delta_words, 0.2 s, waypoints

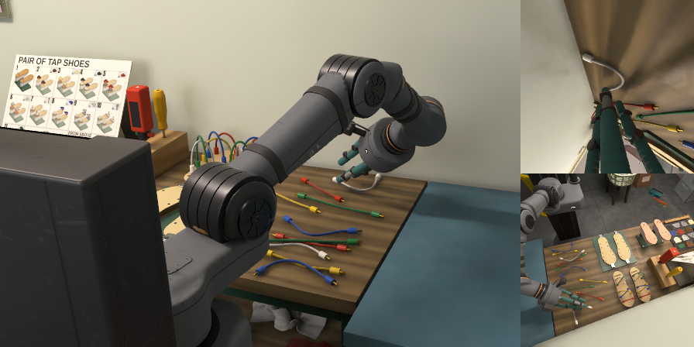R 164 554 1314, -38 60 70, 30 80 -52, 33. Base. Camera 598, -2 39 92, 100 6 0

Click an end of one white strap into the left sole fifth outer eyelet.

R left 9 down 11 away 19 tipaway 1 ccw 2 tipleft 1 close 8
